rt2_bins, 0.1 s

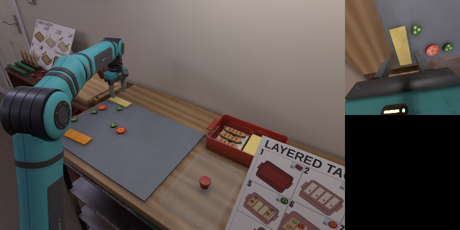R 557 593 65, 0 0 -100, -93 -36 0, 60. Camera 208 -360 620, 48 67 -57, 82 -56 3

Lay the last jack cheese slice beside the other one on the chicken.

0 128 128 125 128 128 128 115
